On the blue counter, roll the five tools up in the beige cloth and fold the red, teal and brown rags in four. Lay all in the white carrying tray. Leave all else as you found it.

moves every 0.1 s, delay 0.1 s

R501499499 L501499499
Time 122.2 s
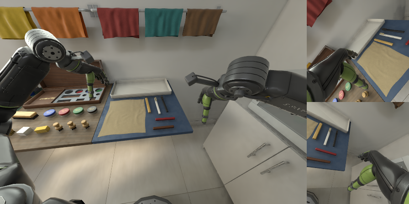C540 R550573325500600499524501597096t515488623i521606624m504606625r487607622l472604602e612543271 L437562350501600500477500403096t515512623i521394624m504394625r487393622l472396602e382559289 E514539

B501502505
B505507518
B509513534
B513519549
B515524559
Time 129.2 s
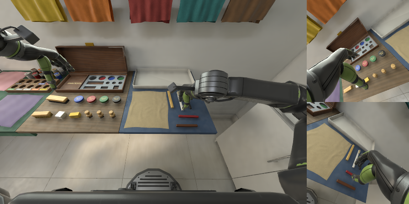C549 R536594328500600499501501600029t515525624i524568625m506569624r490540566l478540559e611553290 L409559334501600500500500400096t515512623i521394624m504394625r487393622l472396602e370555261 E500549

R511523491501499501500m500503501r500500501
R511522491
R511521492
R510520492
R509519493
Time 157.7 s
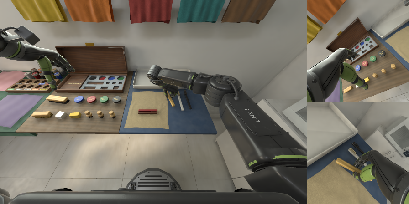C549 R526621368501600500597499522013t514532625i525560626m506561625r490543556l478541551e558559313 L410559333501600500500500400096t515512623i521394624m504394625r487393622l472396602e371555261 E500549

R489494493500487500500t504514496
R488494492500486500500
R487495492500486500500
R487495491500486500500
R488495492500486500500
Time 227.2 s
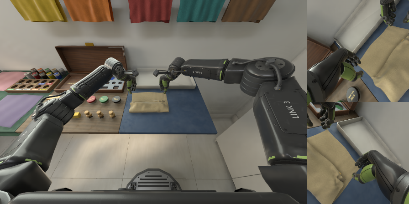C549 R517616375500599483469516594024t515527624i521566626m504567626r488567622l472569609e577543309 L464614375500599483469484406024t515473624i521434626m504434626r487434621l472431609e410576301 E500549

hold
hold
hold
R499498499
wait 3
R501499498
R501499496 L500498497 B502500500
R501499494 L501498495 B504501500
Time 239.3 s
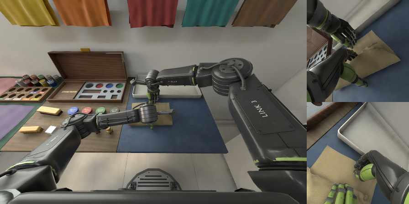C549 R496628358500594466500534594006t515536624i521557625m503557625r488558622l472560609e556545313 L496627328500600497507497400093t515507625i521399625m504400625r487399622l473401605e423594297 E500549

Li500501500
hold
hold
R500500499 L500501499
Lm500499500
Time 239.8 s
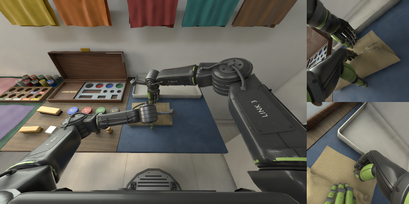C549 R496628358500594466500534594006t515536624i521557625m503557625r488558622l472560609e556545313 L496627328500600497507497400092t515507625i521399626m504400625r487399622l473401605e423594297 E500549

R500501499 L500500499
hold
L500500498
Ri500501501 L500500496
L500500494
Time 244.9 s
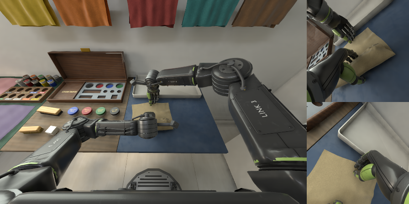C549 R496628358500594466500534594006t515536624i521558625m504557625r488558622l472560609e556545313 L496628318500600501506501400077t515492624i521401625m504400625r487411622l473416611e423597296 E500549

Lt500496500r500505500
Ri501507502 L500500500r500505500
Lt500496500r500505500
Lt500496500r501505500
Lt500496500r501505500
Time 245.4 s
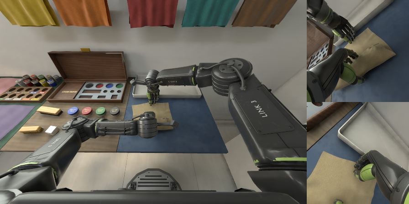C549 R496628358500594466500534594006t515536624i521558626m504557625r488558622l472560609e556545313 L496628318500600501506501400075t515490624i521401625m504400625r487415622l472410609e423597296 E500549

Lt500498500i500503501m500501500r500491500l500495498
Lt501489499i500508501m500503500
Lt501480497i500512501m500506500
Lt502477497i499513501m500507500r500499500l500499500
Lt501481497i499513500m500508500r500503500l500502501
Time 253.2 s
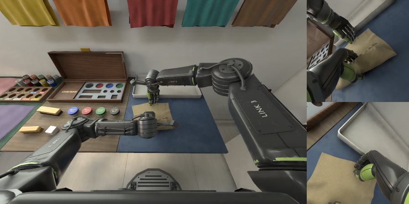C549 R496628358500594466500534594006t515536624i521557625m504557625r488558622l472560609e556545313 L496627318501600502507502400059t515481625i521409626m504407625r488408622l472407608e423597295 E500549

Lt500528497i500491499
Lt500520496i500495500
Lt500512496
Lt499500500
Lt500493502
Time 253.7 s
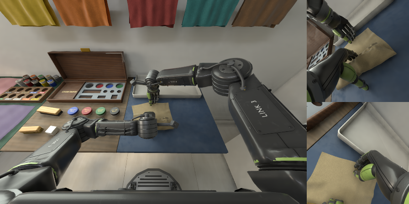C549 R496628358500594466500534594006t515536624i521558625m504557625r488558622l472560609e556545313 L496628318500600502507502400096t515515622i521399626m504400625r488399622l473402605e423597295 E500549

Ri500505502 Lm500499500
Lt500496501
Rt500496500i500508501m500504500r500503500l500503500
R501498499t500493500i500513501m500507500r500507500l500507500
R501495499i500514501e500494499
R502489499501500500500i500512501 L500495499
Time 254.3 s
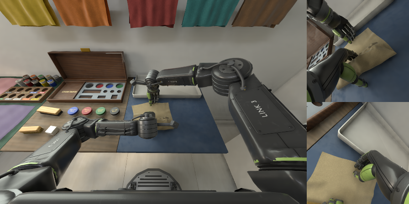C549 R496628358500594466500534594013t515533624i521561625m504561625r488561622l472563609e556545313 L496628318500600502507502400093t515507624i521399626m504399625r488399622l473401605e423597295 E500549

R502483498502500500500 L500490499
R502482497502500500500i500497499 L500483499
R502483497502500500500t500496500i500497499m500504500r500504500l500503500 L499477500
R504487497502500500500t500488500i500505499m500512500r500511500l500512500 L499477500e502485511
R506490498503499500500r500511500 L499481500t500498500i500502500m500503500r500502500l500503501e500480513
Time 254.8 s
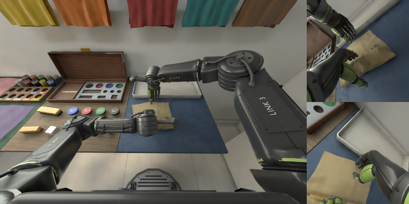C549 R497621357500595469500531595023t515529624i521569625m504565625r488566622l472568609e559539312 L496621318500600502506502400093t515507624i521399626m504399625r488399622l473401605e424595297 E500549

R510493497503497501500i500506500 L496485500t500488500i500511500m500513500r500511500l500511504e495481510
R514493497503496501500 L493490500500501500500t500488500i500511500r500511500l500512503e490484505
R518493496504495501500 L487493501500503500500t500489499i500510499m500512500r500511500l499513501e481484501
R520493496504494502500 L481494502499505500500t500489499i500510499m500512500r500511500e473485497
R522494496504493502500 L476495503499506500500t500488500i500511500m500511500r500511500e467487492
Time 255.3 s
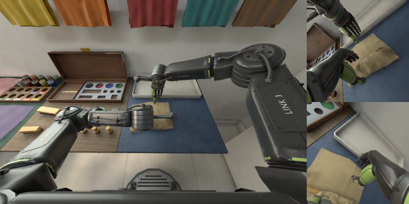C549 R503617357500597475494525597043t515518624i521576625m504576625r488577622l472579609e567535310 L492615318500600502504502400067t515494624i521412626m504412625r488411622l473417611e419585301 E500549

R522495496504493501500 L474495504500507500500t500495500i500502500m500501500r500507500l500498499
R520495496504493501500 L473495505500508500500t500500501i500501500m500501500r500501500l500499500
R518496496504493502500 L472496505499508500500t500498500i500502500m500502500r500502500
R515497496504494501500 L474496505499508500500t501488499i500508500m500506500l500501500
R512498497504496501500 L477497506500508500500t500499500i500501500m500500501
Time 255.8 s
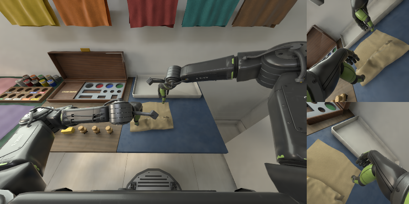C549 R514615355500598482480517597044t515518624i521576625m504576625r488577622l472579609e581533306 L478612321500600501491501400051t515486625i521420625m504421625r488421622l472420609e400579294 E500549

R508498497504497501500 L482498507500507500500t500501500i500501500m500501500e478496482
R505499497503497500500 L487499507500506500500
R503500497503497500500 L492499508500505500500
R502501497503497500500 L497500511500504500500
R503501497503497500500 L500501515500504500500
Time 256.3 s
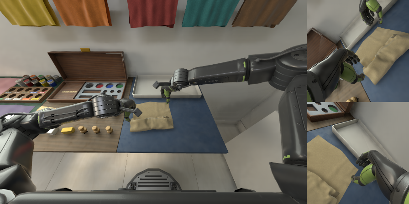C549 R518614354500599489474511596044t515518624i521576625m504576625r488577622l472579609e587532304 L469612325500600500478500402045t515483624i521423625m504424625r488422622l473421609e389576285 E500549

R503501497503498500500 L500502518500504501500
R502502497503498500500 L499503521501503500500
R502502497503498500500 L500504522501503500500
R502502497503498501500 L500505523500503500500
R502502498503498501500 L500505523500503500500
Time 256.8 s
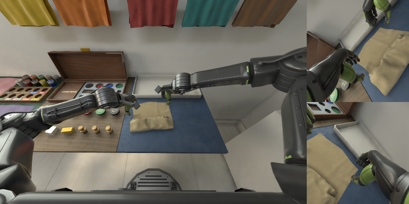C549 R519616353500600495469505595044t515518624i521576625m504576625r488577622l472579609e589533303 L469613336500600500472500404045t515483624i521423625m504424625r488422622l473421609e390576286 E500549

R502502498503498500500 L500504522501503500500
R501501498 L500503520501503500500
R501501498502499500500 L500503516
R501501498 L499502513500501500500
R501500498 L500501507500501500500
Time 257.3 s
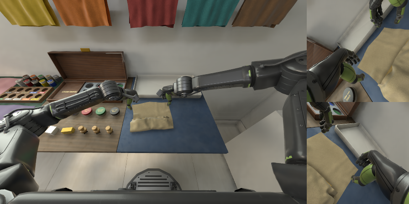C549 R519617353500600499467501594044t515518624i521576625m504576625r488577622l472579609e591535302 L469616348500600500467500406045t515483624i521423625m504424625r488422622l473421609e393577288 E500549

hold
hold
hold
hold
hold
hold
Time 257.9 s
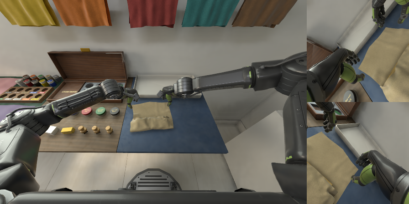C549 R520617353500600500466500594044t515518624i521576625m504576625r488577622l472579609e591535302 L469617350500600500466500406045t515483624i521423625m504424625r488422622l473421609e393577289 E500549

hold
hold
hold
hold
hold
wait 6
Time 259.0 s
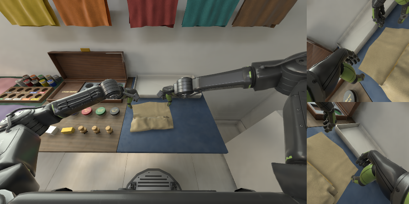C549 R520617353500600500466500594044t515518624i521576625m504576625r488577622l472579609e591535302 L469617350500600500466500406045t515483624i521423625m504424625r488422622l473421609e393577289 E500549

hold
R499502500501498500500i500499500 L501502500t500499500i500501500r500501500
R498506501501497500500 L502506501501499500500
R498510501500497500500e494504504 L503510501501498500500
R497512502500496500500 L504511502
R497512503501495500500 L504512502500498500500
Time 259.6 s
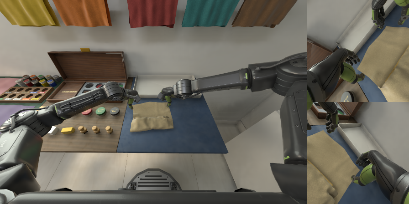C549 R519621354500600500463500593043t515518624i521576625m504576625r488577622l472579609e590536303 L470620350500600500468500405043t515482624i521424625m504424625r488423622l473421609e394578289 E500549

R497513502501495500500 L504513502501497500500
R497512502501496500500 L504513501
R497512502501496500500 L504512501500498500500e505504502
R498509502500497500500 L503509501
R498506501500498500500 L502506501501499500500
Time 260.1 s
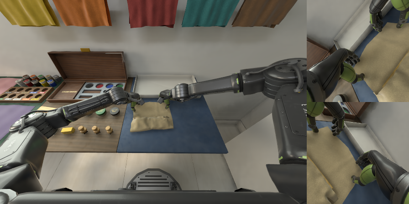C549 R517628355500600501455499589043t515518624i521575625m504576625r488577622l472579609e588541305 L472627352500600501472501404043t515482624i521424625m504424625r488423622l473421609e397582290 E500549

R499502500 L501505500
hold
L500505499
Rt500500501 Lt501497500
Rt500501501
Lt502497500i501499500
Lt502496500
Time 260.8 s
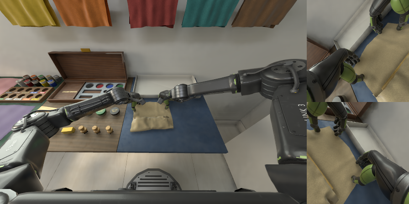C549 R516629356500600501454499589043t515517625i521575625m504576625r488577622l472579609e587542306 L472627353500600501472501404045t514484624i521425625m504424625r488423622l473421609e398582291 E500549

hold
R500501500501500500500
R500501500502500500500 L500504499t503495501
R501502499502500501500 L500504499501500500500
R501502499
R501502499501500500500t501502499 L500504499
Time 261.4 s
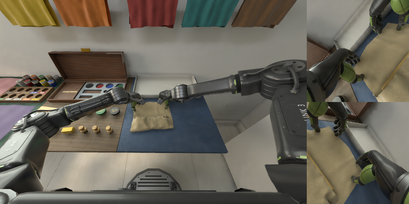C549 R516629356500600503453497588044t515517625i521575625m504576625r488577622l472579609e588543306 L472627353500600501472501404045t514484625i522424625m504424625r488423622l473421609e398582291 E500549

Rt501505499i500498500m500498500r500497500l500498500 Lt503492499i499502500m500502500r500503500l500502500
Ri500499500m499500500r500494500l500494500 Lt502494499i499501500m500501500r500506500l500506500
Rt501510499i500497500m500499500 Lt501489498i499504500m500502500l500506500
Rt501515497i500494499m500497499 Lt501484497i500507499m500503499r500504500
Rt501516497i500492499m500495499r500498500l501498500 Lt501483497i500508499m500504499l500502500
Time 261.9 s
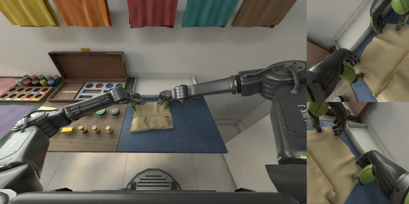C549 R516629356500600503453497588038t515521624i521574625m504575625r488572622l472574609e588543306 L472627353500600501472501404038t515479624i521426625m504426625r488428622l472426609e398582291 E500549

Rt500512498i500493499m500495500r500497500l501497500 Li500507499m500505499r500503500l500503500
Rt499489503i500503501m500500501r500502500l500502500 Lt500496500m500504500r500504500l500504500
Ri500506501 Lt500502501i500502500r500504500l500504500
Ri500507501 Lt499504502i500500501r500504500l500504500
Rt499490501i500502500 Lt499505502m500501501l500503500
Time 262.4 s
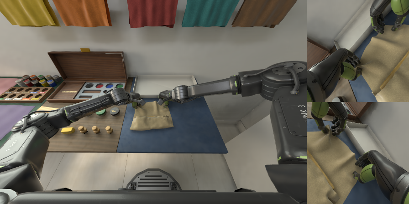C549 R516629356500600504453497588027t515529624i521570625m504572625r488572622l472574609e588543305 L472628353500600503472503404016t516464622i521434624m504432624r488433622l472431609e398582290 E500549

Rt500498501i500498500m500498500r500497500l500498500 Lr500502500l500503500
Rt500501500i500495500m500495500r500495500l500495500 Lm500502500r500502500
Rt500502500 Lr500502500l500502500
Rt500503500i500499500m500500499r500496500l500495500 Lt500504501m500501500r500502500l500502500
Rt501509498i500497499m500500499r500496500
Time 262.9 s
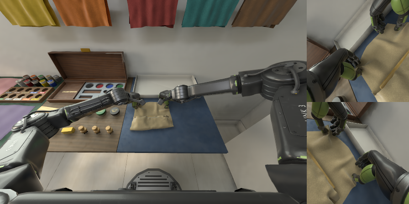C549 R516629356500600504453497588029t515525624i521569625m504568625r488568622l472570609e588543305 L472627353500600503472503404017t515465623i520434625m504434625r488437622l472435609e398582290 E500549

Rt501515496i500494498m500498499l501497500
Rt501516496i500493499m500496500 Lt500505501
Rt501510498
Rt500502500m500498500r500498500l500498500
Rt500497501m500498500r500497500l500497500
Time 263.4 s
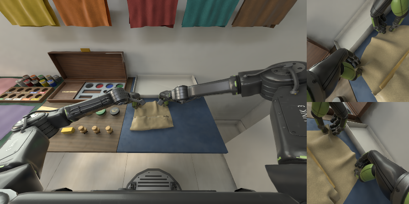C549 R516630356500600503453497588007t516541620i521562624m504565624r488564622l473566609e588543305 L472627353500600502472502404017t516466623i520435625m504434625r488439622l472437609e398582290 E500549

Rt499484504i500506502m500503501r500504500l500504500
Rt499490503i500504501m500502501r500498500l500498500 Lt500501500i500501500
Rt500500501i500500501m500500501 Lt500496499i500503499m500502499
Rt501510497i500494498m500497499 Lt501490497i500506498m500504499
Rt501514496i500492498m500495499 Lt501488496i500507498
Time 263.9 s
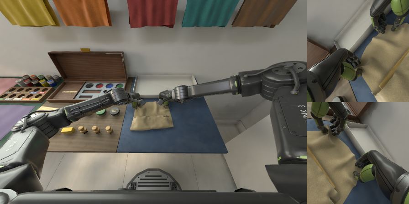C549 R516629356500600504453497588017t515533623i521565625m504566625r488562622l472564609e588543305 L472627353500600502472503404016t515466623i520436624m504434625r488439622l472437609e398582290 E500549

Rr500498500l500498500 Lt501491497
Rt500504499 Li500503500m500501500r499501500l500501500
Rt500503499i500497499m500498499r500498500l500498500 Lm500501500
Rt500503499 Lt500497500i500502500m500501500r500502500l500501500
Rt499490504i500501502m500498501 Li500503499m500502500l500502500
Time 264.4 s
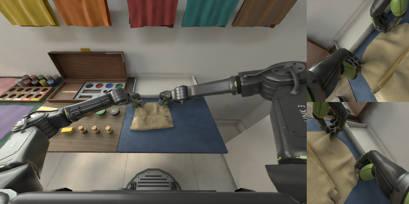C549 R516630356500600504453497588000t516546620i521557623m504561624r488559622l472561609e588543305 L472628353500600503472503404001t517456620i520442623m504439623r487439622l472438609e398582290 E500549

Rt499493503i500503501m500502501r500499500l500499500 Lt500496499r500502500
Rt500502500i500499500m500499500r500498500l500498500 Li500504499m500502500r500502500l500502500
Rt501512496i500495498m500497499r500497500l500498500 Lt500496498
Rr500498500
Rl500499500 Lm500501500
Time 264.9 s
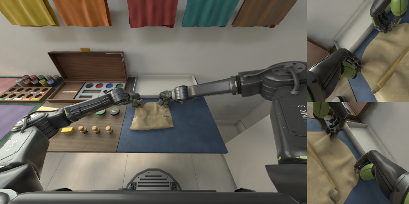C549 R517629356500600504453497588000t516545621i521557624m504559624r488557622l472559609e588543305 L472628353500600503472503404000t516456620i521442623m504441623r487442622l472440609e398582290 E500549

Rt501502499i499497499r500499500l500499500 Lt500495499
Rt500494504i500500502m500498502r500495500l500495500 Lr500501500
Rr500495500l500495500 Li500505499m500501500l500501500
Rt500497503i500498501m500497501r500494500l500494500 Lt500495498
Rt500502501i500495500m500495500r500495500l500495500 Lt500494498i500506499m500501500r500501500l500502500
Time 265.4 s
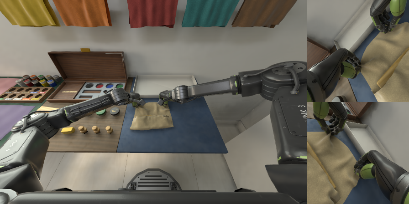C549 R516629356500600504453497588000t515543624i521556625m504555625r488551622l472554609e588543305 L472628353500600503472503404000t516455621i521442624m504442624r488443622l472441609e398582290 E500549

Rt500503501i500494500m500495500 L500502498m500501500
Rt500504500i500494499m500495500 Lm500502500r500501500
Ri500492498m500494500 Lt501493497i500506498r500501500
Rt501509497i499491497m500496498 Li500507498r500501500l501501500
Rt501516494i498488496m500495497 Lr500501500
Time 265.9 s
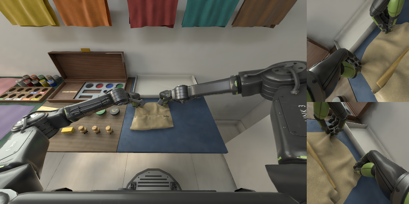C549 R516629356500600504453496588000t515544625i522553626m504549626r488547622l472549609e588543305 L472628353501600503472503404000t516456621i521442624m504444624r488444622l472442609e398582290 E500549

Rt502522492i498486495m501494497
Rm501494497 Lt500492497m500501500
hold
Lr500501500
Ri497487495 Li499507498l500501500
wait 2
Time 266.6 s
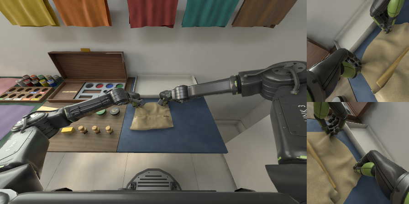C549 R516629356500600504453497588000t514546625i521552626m504548625r488547622l472549609e588543305 L472627353501600503472503404000t516456622i521442624m504444624r488446622l473444609e398582290 E500549

hold
Lt501491497m500501500
R501500499
R501497499
R501493499501500500500 Li500508497m500502499r500501500l500501500
R500491499 Lt501491496
R500491498501500500500t503519493i499487495m500496498r500501500
R500494499501500500500t502505498i501501500m500505500r499508501l499507501
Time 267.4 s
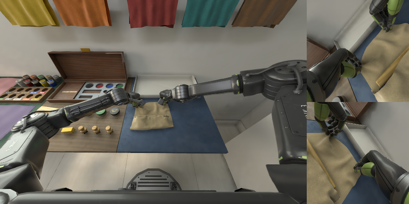C549 R516627356500600504453496588000t514545625i521552626m504548625r488547622l472549609e589542305 L472627353501600503472503404000t516456622i521442625m504446624r488447622l473445609e398582290 E500549

R500497499501500500500t502487501i501513501m500516501r499518501l498520501
R501498499501500500500t501477500i500522500m499526501r500526500l500526500 Li499508498
R501498498t501479500i501519499m500520500
R500498498t500482499i500513498m500512499r501511499
R500498499r500504499l501504499
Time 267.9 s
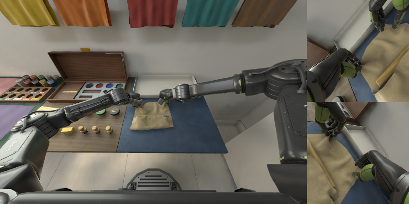C549 R517625355500600506453495588029t515527625i521571626m503572626r487572622l471574610e590541304 L472627353501600503472503404000t516456622i521443625m504446624r488447622l473445609e398582290 E500549

R500498499501500500500 Lt501490496i500508497
Rr500501500
hold
hold
hold
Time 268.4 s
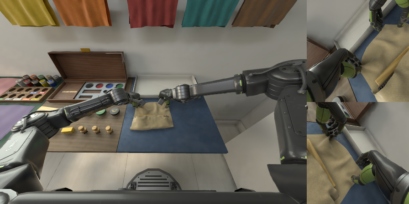C549 R517625355500600507453494588043t515518625i521576625m504576625r487576622l472578609e590542304 L472627353501600503472503404000t516456622i521443625m504446623r488447622l473445609e398582290 E500549

R501498499
hold
R500499499
hold
hold
hold
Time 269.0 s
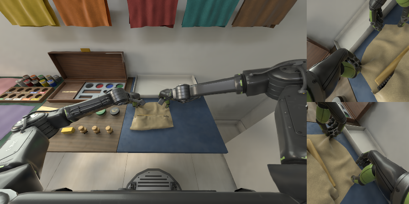C549 R517625355500600507453494588043t515518625i521576625m504576625r487576622l472578609e590541304 L472627353501600503472503404000t516456622i521443625m504446623r488447622l473445609e398582290 E500549

hold
hold
hold
hold
hold
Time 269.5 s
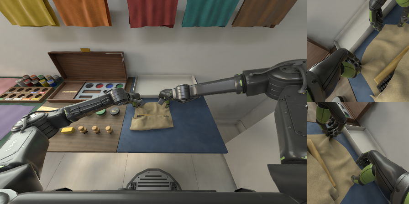C549 R517625355500600507453494588043t515518625i521576625m504576625r487576622l472578609e590541304 L472627353501600503472503404000t516456622i521443625m504446623r488447622l473445609e398582290 E500549

hold
hold
hold
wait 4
R500502500
R499505500
